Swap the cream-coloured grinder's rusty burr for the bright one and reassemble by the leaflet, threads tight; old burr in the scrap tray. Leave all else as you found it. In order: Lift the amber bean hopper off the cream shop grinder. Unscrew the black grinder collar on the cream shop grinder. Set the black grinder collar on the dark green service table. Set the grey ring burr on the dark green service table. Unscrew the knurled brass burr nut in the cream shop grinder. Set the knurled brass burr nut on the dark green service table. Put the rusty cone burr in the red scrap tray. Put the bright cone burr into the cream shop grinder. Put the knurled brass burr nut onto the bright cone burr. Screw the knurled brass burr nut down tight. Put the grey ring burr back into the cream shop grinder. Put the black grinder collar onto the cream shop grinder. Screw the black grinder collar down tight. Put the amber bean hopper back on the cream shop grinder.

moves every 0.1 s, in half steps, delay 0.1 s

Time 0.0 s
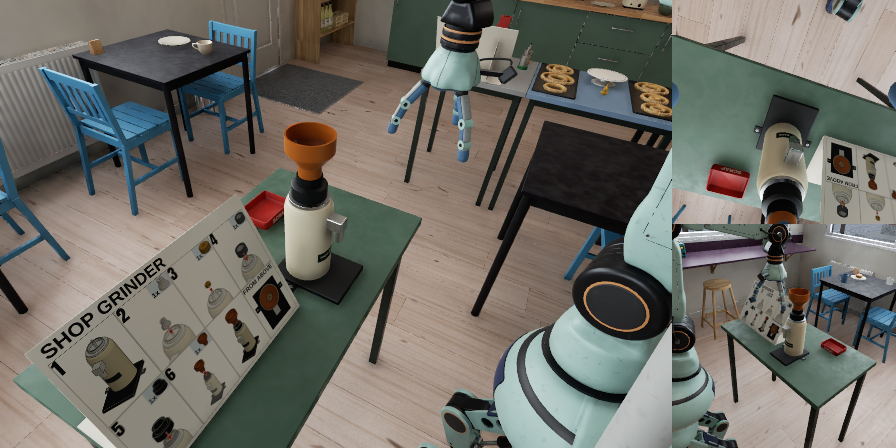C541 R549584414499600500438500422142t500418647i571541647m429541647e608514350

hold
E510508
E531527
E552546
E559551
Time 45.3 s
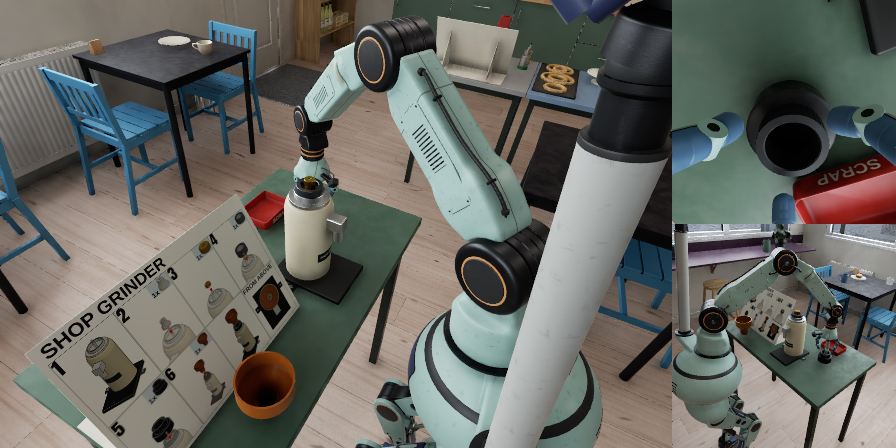C541 R490668470499600500401499484078t500457646i541521646m454526647e526550413

R500380497499530498500i500501500
R499378496499532498500
R499382486500530500500m502499500
R501384474500530500500
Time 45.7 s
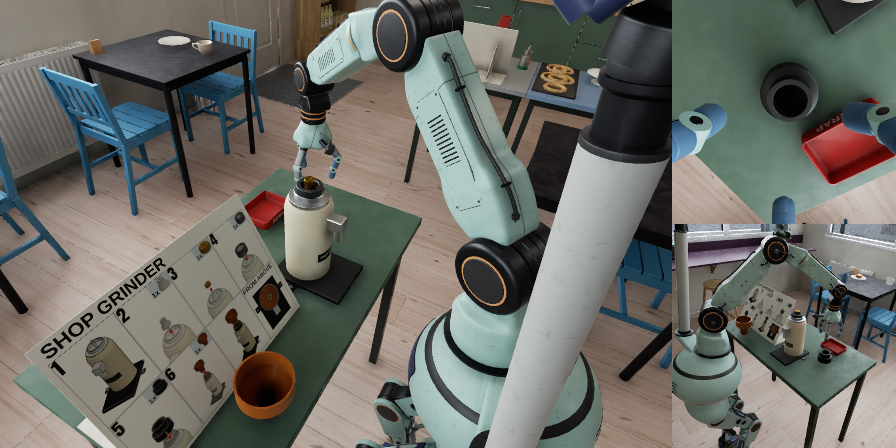C541 R490642469500600500400500505087t500449646i544525646m455526647e532539405

R501390454499530498500
R499404436499530498500
R500430413499530498500
R502456396500530500500
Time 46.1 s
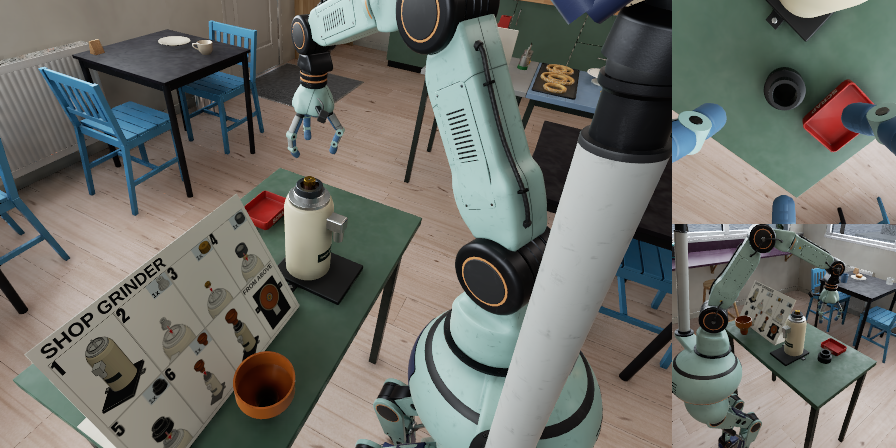C541 R490618460500600501404499527086t500449646i544525646m456525647e538529392

R501478384498530501500
R502494382497530500500
R502506396497528500500
R502516419497530500500
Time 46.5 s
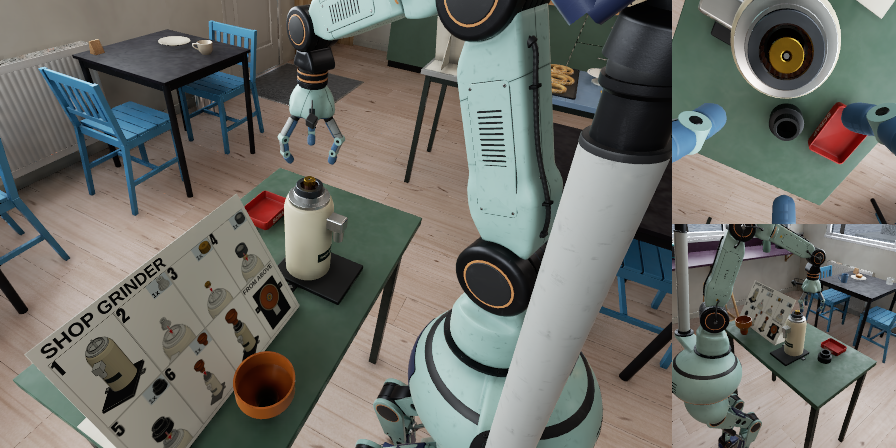C541 R491612436499600501413499549086t500449646i544525646m456525647e546520375

R501534454497530500500
R500546483500528500500
R498532497500516500500
R500512500
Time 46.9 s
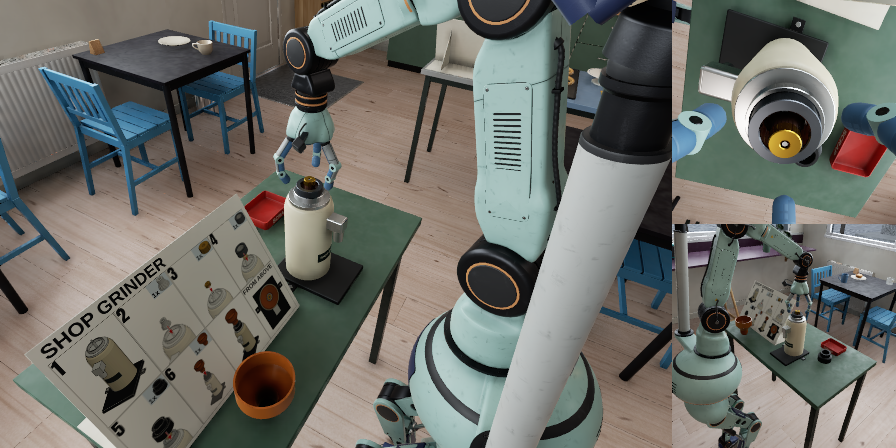C541 R491619424500600501425499567086t500449646i544525646m456525647e548518371

hold
hold
R498508501t500506500i495497500m505497500
R498516501t500512500i489494500m510494500
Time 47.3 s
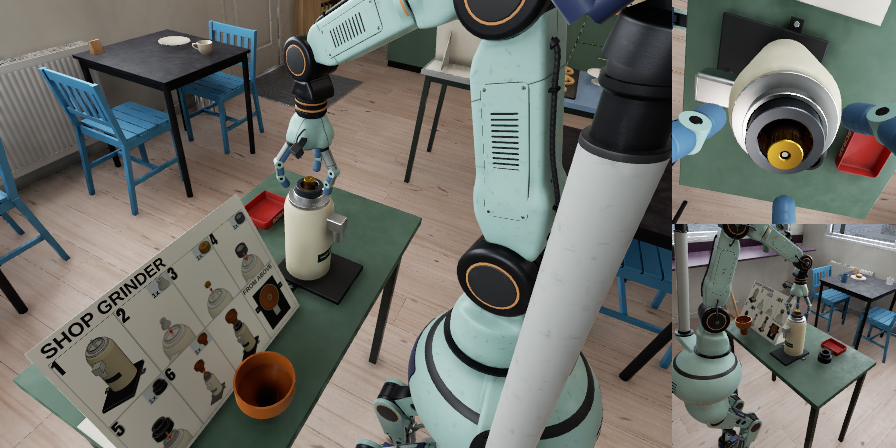C541 R491620424500600500427499568086t500449646i544525646m456525647e548519371

R500516500t500512500m510494500
R500510500t500512500i490494500m510494500
Rt500510500i491495500m510494500
R500502500t500504500i494497499m506497499
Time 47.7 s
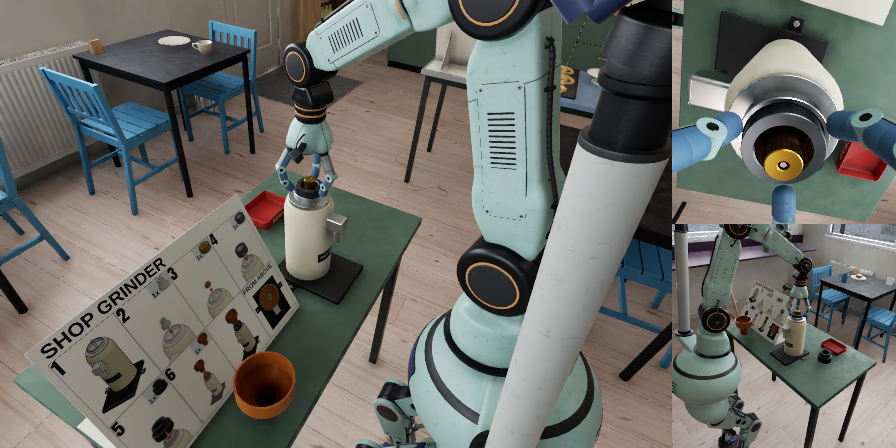C541 R491623424500600500427499568061t500462646i534519646m466519647e547519372

Rt500508497i489493496m511494496
Rt500514495i481489493m518490493
Rt500515494i481488492m518490492
Rt500515495m518490493
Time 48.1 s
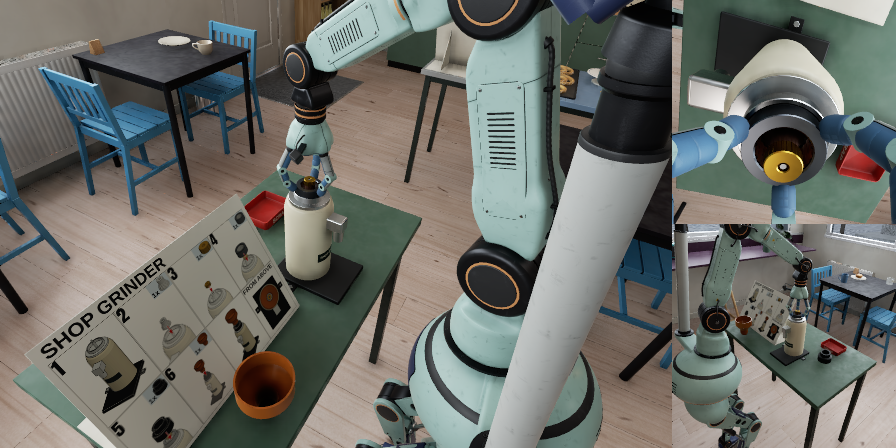C541 R491623424500600500427499568052t500466646i530517646m471517646e547519372

R500496500
R500492500
R500474500
R500454500
R500432500
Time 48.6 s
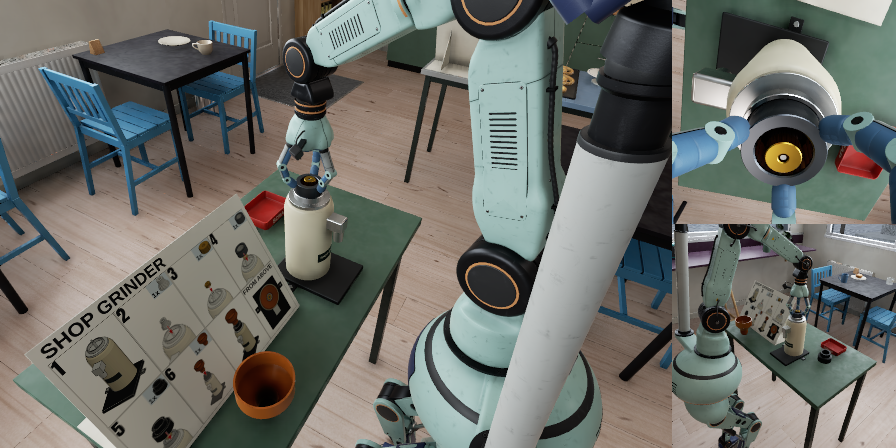C541 R491620424500600500427500568052t500466646i530517646m471517646e548519371

R500424500
R500450500
R500482500499502498500
hold
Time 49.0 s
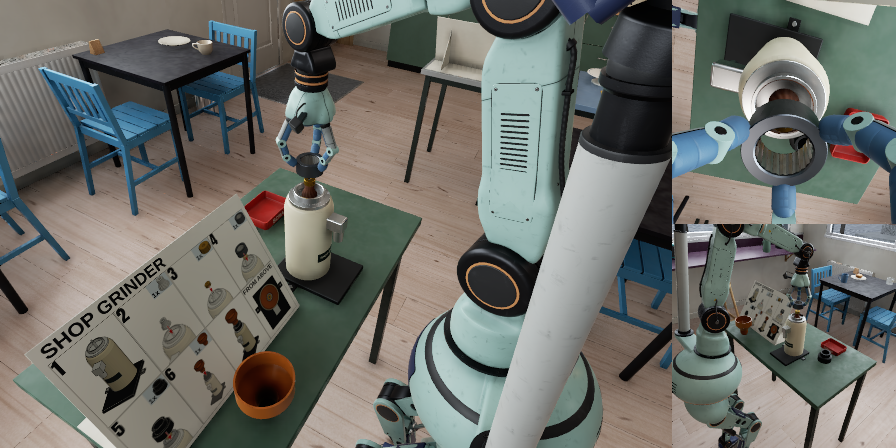C541 R491608424500600500427499568052t500466646i530517646m471517646e551517368

hold
R529498516500528500500
R562498533500556500500
R589498549501566502500
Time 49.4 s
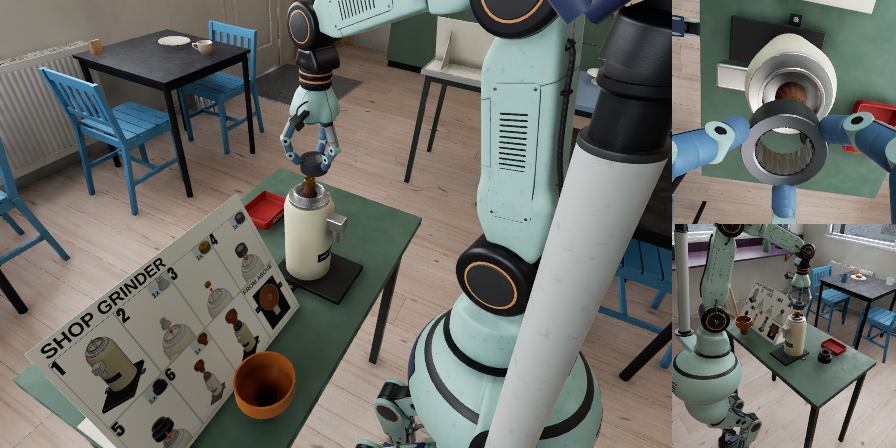C541 R495608427500600500438500578052t500466646i530517646m471517646e552517368

R601502555500566500500
R605514557500566500500
R599530556502566499500
R590556550500568497500
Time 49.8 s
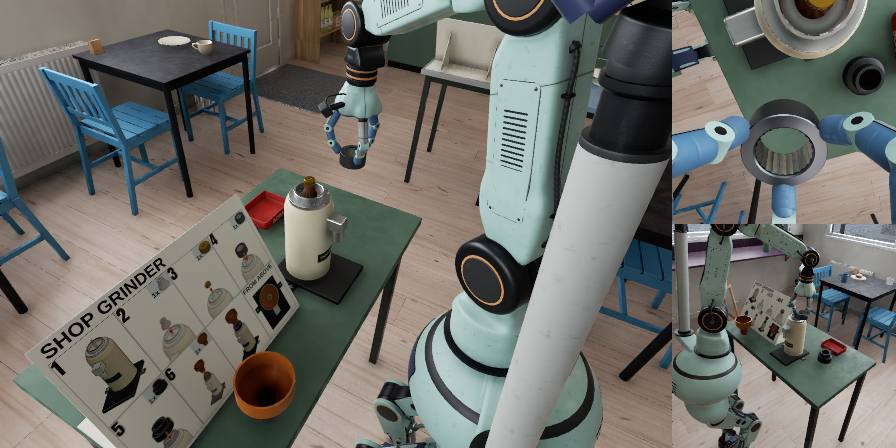C541 R516610439499600500483500599052t500466646i530517646m471517646e555516367

R578580542500568497500
R558598531502566499500
R538610521502566499500
R521616512502566499500
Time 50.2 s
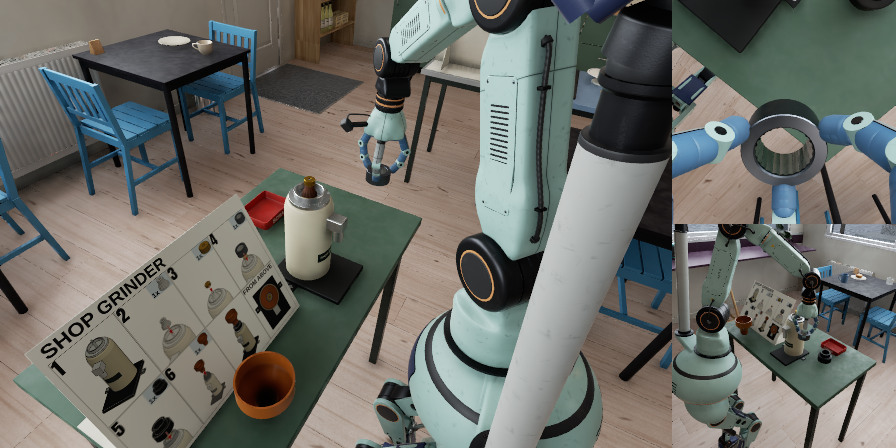C541 R531628447499600500533501594052t500466646i530517646m471517646e554518376

R509620506502566499500i482487493m517489494
R503622500502566499500
R500622497502564499500
R499620498502556499500
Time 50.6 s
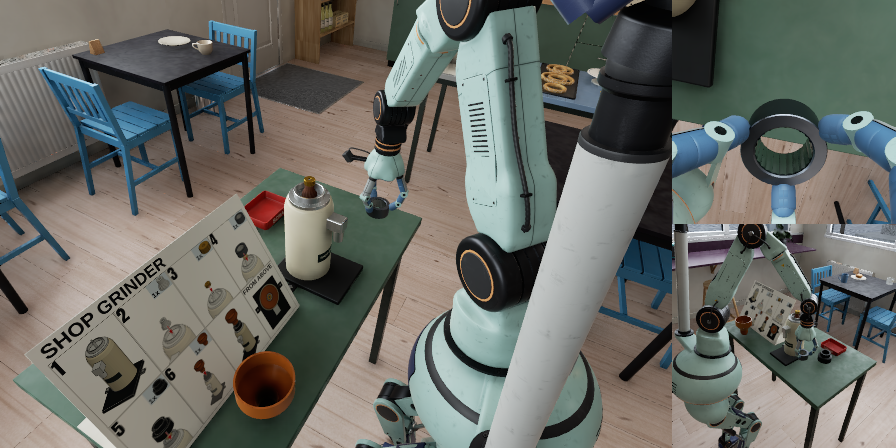C541 R534655448500600500575500567052t500466646i530517646m471516646e549525392

R499616498500544500500
R499592498501524502500
R498564497
R498538497
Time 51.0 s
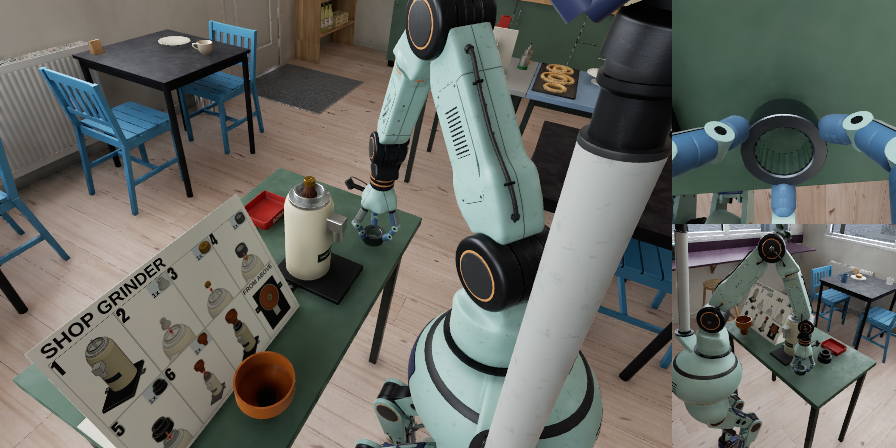C541 R534677449500600500590500544052t500466646i530517646m471516646e543536408

R499520498
R500508500
hold
hold
Rt500507498i491494497m508495497
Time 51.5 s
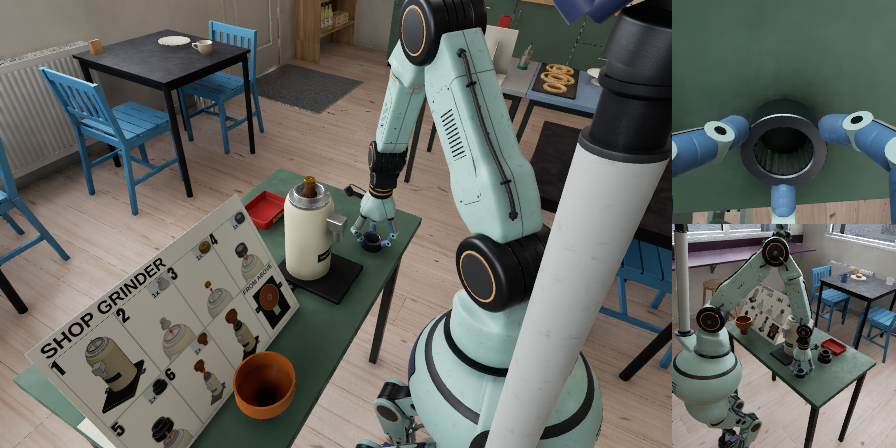C541 R533681448500600500590500545052t500466646i530517646m471516646e541540412

R500500500t500499500i499500500m500500501
R500496500t500498500i502501500m498501500
R500490500t500496500i503502500m497502500
R500468500t500490500i509505500m490506500
R500450500
R499464498
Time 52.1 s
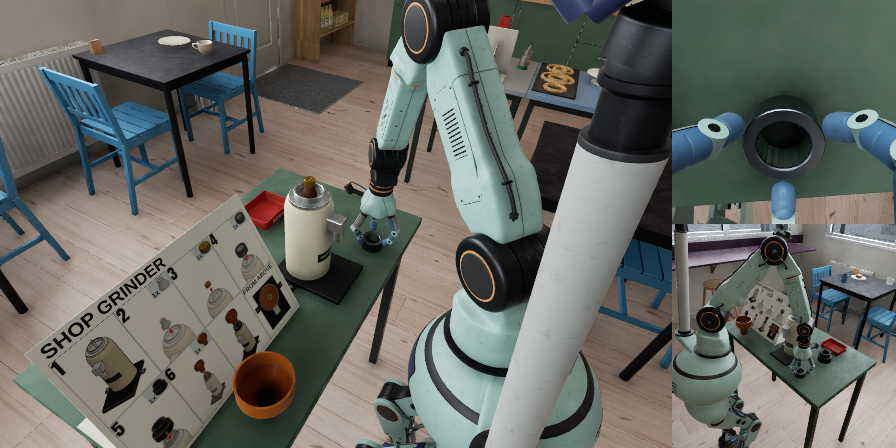C541 R533677448499600500589500545062t500460646i534519646m467519646e542538409

R500488500t500498501i502502500
R500500500499500498500m499501500
hold
hold
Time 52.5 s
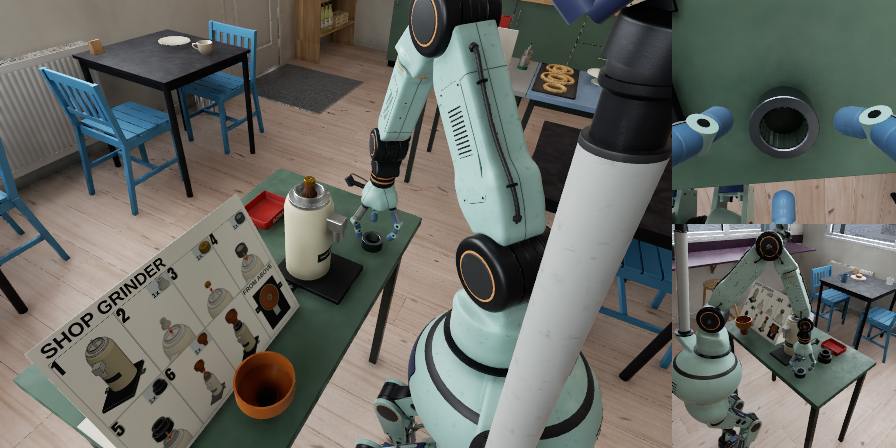C541 R533673448500600500589500545076t500454647i539523646m460523647e543535406

R500462500500514500500t500506500i495497500m505497500
R500422500500528500500t500502500i498499500m502499500
R500392500500534500500t500507499i491495499m509495499
R500378500500534500500t500505500i496497500m504498500
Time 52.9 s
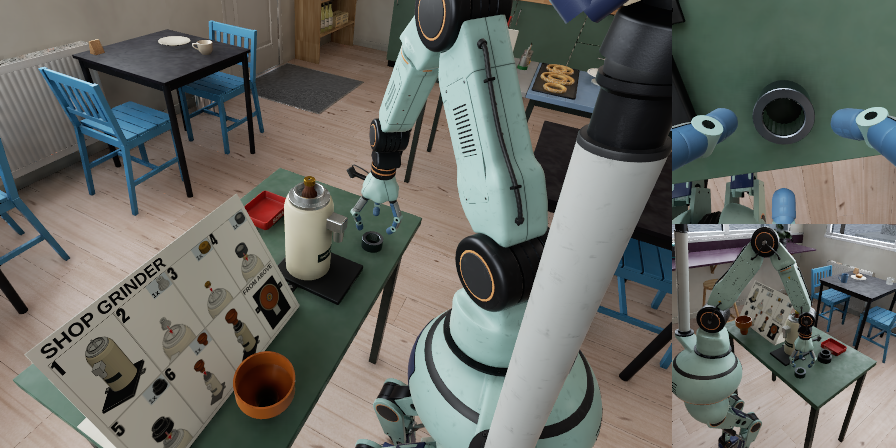C541 R533664448500600500594500535070t500457647i537521646m462522647e545530400

R496370498499534498500t500505500i496498500m504498500
R488372494499532498500t500505500i497498501m504498500
R473376487499532498500t500504499i495497499m506497499
R459382478499534498500t500511497i487492496m514492496
